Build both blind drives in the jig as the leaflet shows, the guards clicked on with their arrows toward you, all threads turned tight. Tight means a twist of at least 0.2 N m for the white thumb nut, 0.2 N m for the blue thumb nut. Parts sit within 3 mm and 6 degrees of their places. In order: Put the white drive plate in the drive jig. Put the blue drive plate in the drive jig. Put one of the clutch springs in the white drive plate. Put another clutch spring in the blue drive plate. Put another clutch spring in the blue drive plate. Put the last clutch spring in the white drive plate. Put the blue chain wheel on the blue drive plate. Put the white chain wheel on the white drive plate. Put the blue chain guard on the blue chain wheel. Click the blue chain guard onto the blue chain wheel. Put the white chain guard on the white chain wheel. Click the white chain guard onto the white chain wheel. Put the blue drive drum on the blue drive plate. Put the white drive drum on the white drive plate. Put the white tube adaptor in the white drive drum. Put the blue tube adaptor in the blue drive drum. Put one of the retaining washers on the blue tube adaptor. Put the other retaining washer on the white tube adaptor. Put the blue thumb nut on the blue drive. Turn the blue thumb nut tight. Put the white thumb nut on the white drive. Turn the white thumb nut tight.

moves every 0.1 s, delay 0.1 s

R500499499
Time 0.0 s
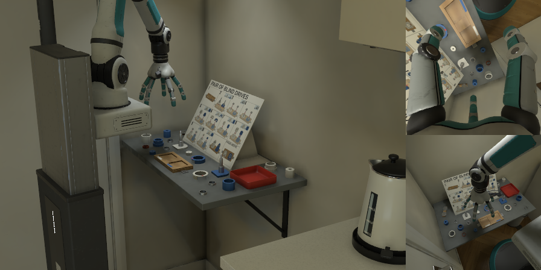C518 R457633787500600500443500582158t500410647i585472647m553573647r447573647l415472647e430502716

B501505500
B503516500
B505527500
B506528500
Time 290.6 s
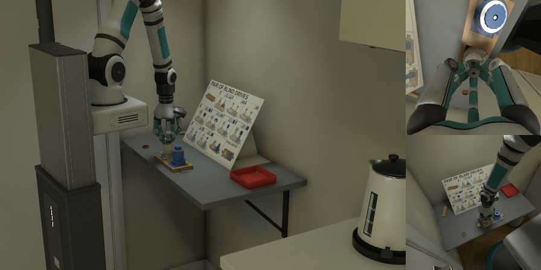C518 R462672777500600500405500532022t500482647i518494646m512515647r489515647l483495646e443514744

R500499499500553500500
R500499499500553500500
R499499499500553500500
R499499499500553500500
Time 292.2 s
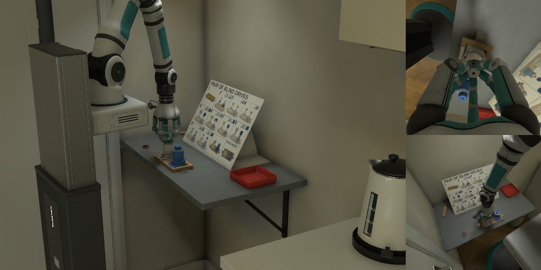C518 R462672777500600499595500469021t500482647i518494646m512515647r489515647l483494646e443514745

R500499499501553499500
R500499498501553499500
R500499498500553500500
R500500499500553500500i488503494m491490493r509489493l511502494
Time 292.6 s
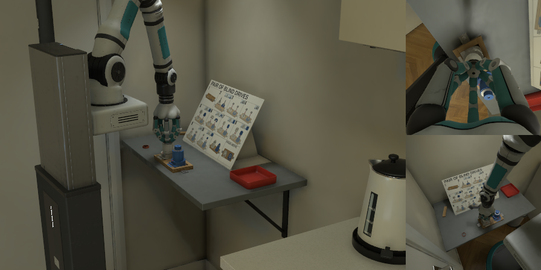C518 R462672777500600500545500411021t500482647i518494646m512515647r489515647l483494646e443514745

R500500499500553500500
R499499498500552500500
R500499498500537500500
R500499498500516500500
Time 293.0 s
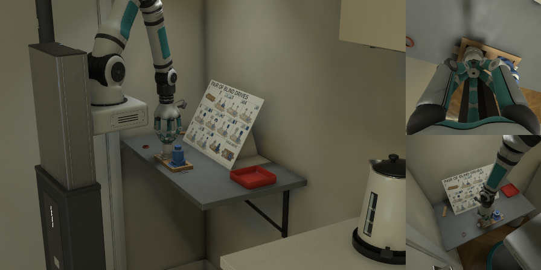C518 R462672777500600500472500404021t500482647i518494646m511515646r489515647l483494646e443514745

Rt500508497i491502496m493493495r507492495l508502496
Rt500507497i492502496r507493495
Ri493502497m494494496r506493496l507501497
Rt500503498i497501498m497497498r503497498l503501498
Rt500500499i500500499m500499500r500499500l501500500
Ri501500500m500501500r500501500l499500500
Rt500499500m500501500r500501500
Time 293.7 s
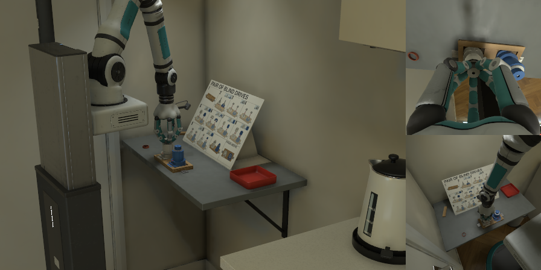C518 R462672777500600500466500406025t500479647i520494646m512517647r488516648l481493647e443514745

Ri501500500m500501500r500501500
Rt500498500i502500500m501502500r499502500l498499500
Rt500494500i505498500m503504500r496505499l495498499
Rt500494499r497504499l494498499
Rt500497499i503499500m502502500l497499500
Ri500500501
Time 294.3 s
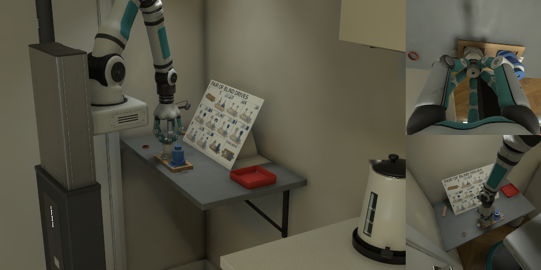C518 R462672777500600500466500406035t500474647i524492646m515520647r485520647l476492646e443514745

R500499499500485500500t500501500i499500500
R500499499500464500500l500501500
R499500499500451500500r501500500
R499500499501447500500
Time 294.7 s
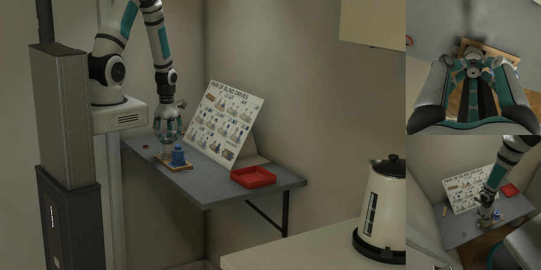C518 R462672777500600499509499400035t500475647i523492646m515520647r485521647l476492647e443514745

R500499499501447500500
R500499499500447500500
R500499499500447500500
R500499499500447500500
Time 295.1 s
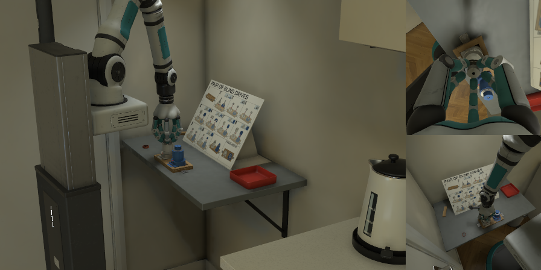C518 R462672777500600500577500436034t500475647i523492646m515520647r486521647l476493646e443514745

R500499498500448500500
R500499498500448500500
R500499499500447500500
R500499499500447500500
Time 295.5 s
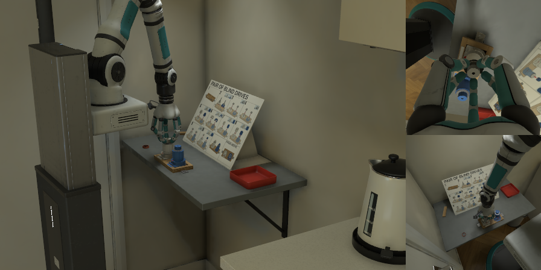C518 R462672777500600500600500508034t500475647i523492646m515520647r486521647l476493646e443514745

R499499499500447500500
R499499499500447500500
R500499499500447500500
R500499498500447500500
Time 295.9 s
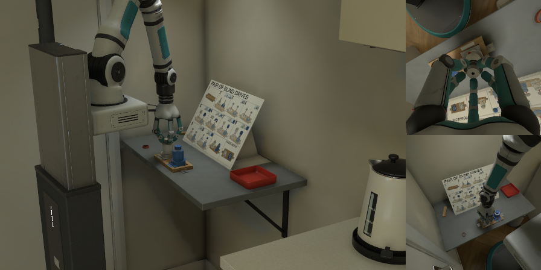C518 R462672777500600500565500576034t500475647i523492646m515520647r486521647l476493646e443514745

R500499498500447500500
R500499499500447500500
R500500499500447500500
R500500499500447500500
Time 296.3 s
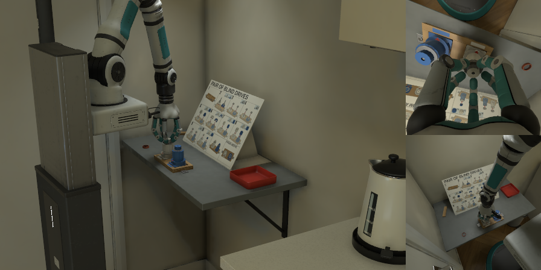C518 R462672777500600500492500600034t500475647i523492646m515520647r486521647l476493646e443514745

R499499498500448500500
R499499498500448500500
R500499499500447500500
R500499499500447500500
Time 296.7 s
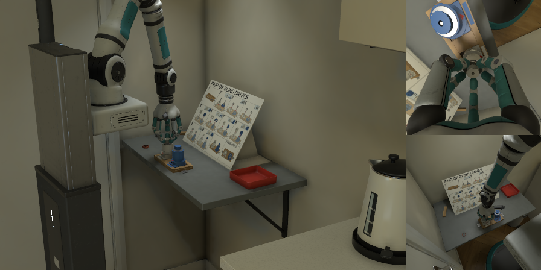C518 R462672777500600500418500558034t500475647i523492646m515520647r486521647l476493646e443514745

R500499499500447500500
R500499498500447500500
R500499499500447500500
R500499499500447500500
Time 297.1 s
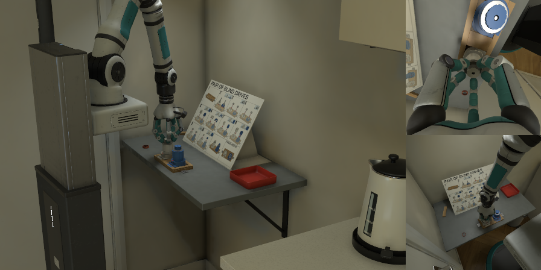C518 R462672777500600500401500483034t500475647i523492646m515520647r486521647l476493646e443514745

R499499499501447500500
R499499498501449500500
R500499498500465500500
R500499499500485500500
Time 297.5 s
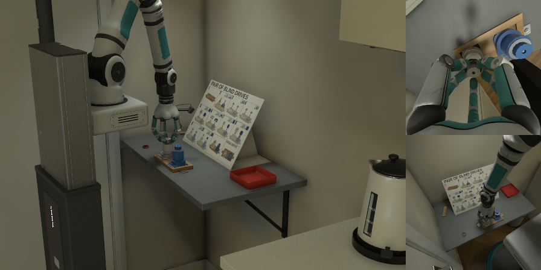C518 R462672777500600500427500432034t500475647i523492646m515520647r486521647l476493646e443514745

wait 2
Rt500501500m499499500r500499500l501500500
Rt500505500i496502500m497496500r502496500l504501500
Rm496496500r503495500l505501500
Rt500505500i496502500m496496500
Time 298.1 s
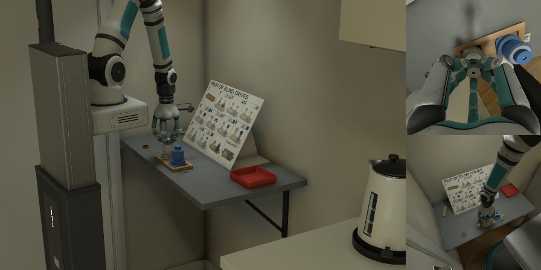C518 R462672777500600500429500430030t500477647i522493647m514518647r486519647l478493647e443514745

Rt500505500i495501500m496495500r503495500l505502500
Rt500503500i499500500m499499500r503495500l505502500
Rt500500499r501499500l505502500
Rt500504498i495502498m496494497r503496497l504501498
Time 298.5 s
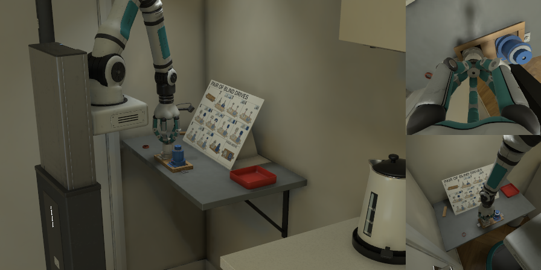C518 R462672777500600500429500430024t500480647i520493647m512517648r489516648l482494648e443514745

R500500498t500507496i490503495m493490494r506492494l507502495
Rt500508497i489503495l508503495
R500500499500501500500l508503495
R500499499500518500500
R500499499500538500500
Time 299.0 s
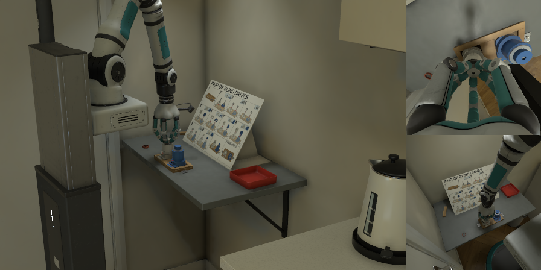C518 R462672777500600500422500437022t500481647i519494647m511515647r489515647l483494646e443514745

R500500498500550500500l508502496
R500499498500553500500t500508496i490504495m493491494r506492495l509502495
R500499498500553500500t500509495i488504494m492489493r508491494l511503494
R500500499500553500500t500510495i487504493m491489493r508490493
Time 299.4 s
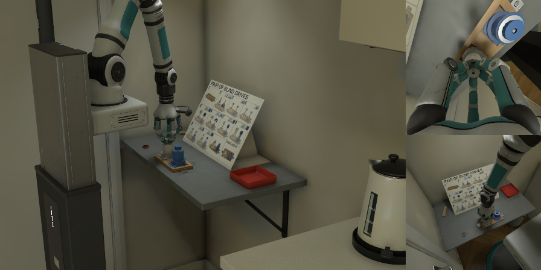C518 R462672777500600500400500498021t500481647i519494647m511515647r489515647l483494646e443514745

R499500499500553500500
R499499499500553500500l511503494
R499499498500553500500
R500500498500553500500
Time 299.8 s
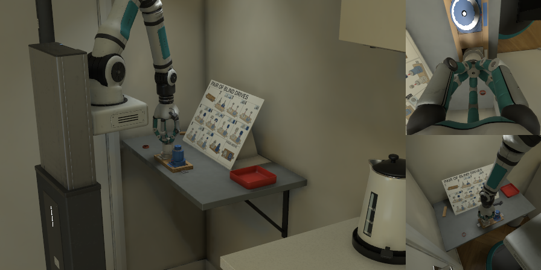C518 R462672777500600500428500569021t500481647i519494647m511515647r489515646l483494646e443514745

R500499499500553500500
R500499499500553500500
R500500499500553500500
R500500499500553500500
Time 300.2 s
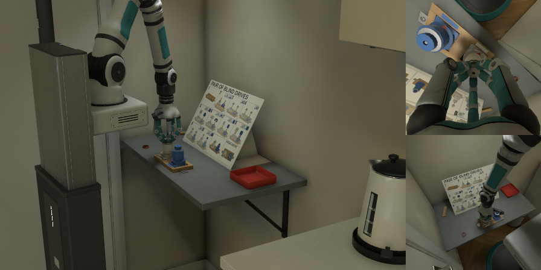C518 R462672777500600500497500600021t500481647i519494646m511515647r489515646l483494646e443514745

R499499499500553500500
R499499499500553500500
R499500498500553500500
R500500498501553500500
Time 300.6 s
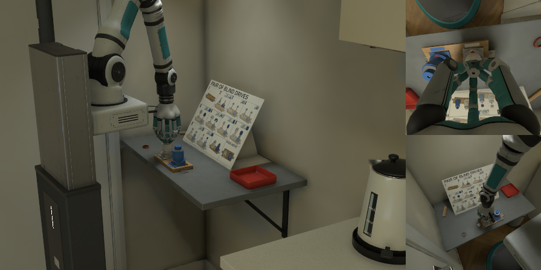C518 R462672777500600499569501573021t500481647i519494646m511515647r489515646l483494646e443515745

R500499499501553500500
R499499499500553500500
R499499499500553500500
R500500499500553500500
